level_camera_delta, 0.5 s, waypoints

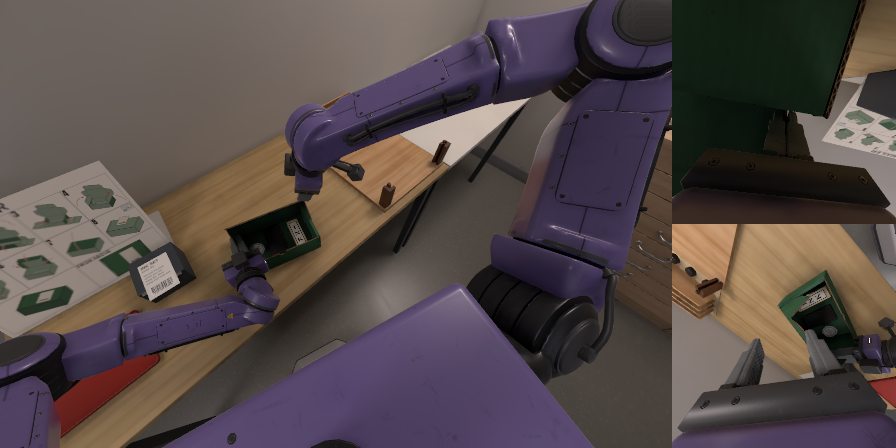R -74 422 380, -22 90 38, -2 39 -92, 60. L -272 588 313, -49 19 85, -87 2 -50, 6. Base. Camera 694, 0 84 54, 100 0 0

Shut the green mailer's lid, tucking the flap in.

R415503485497459479500 L500501501500500500494 B500500500
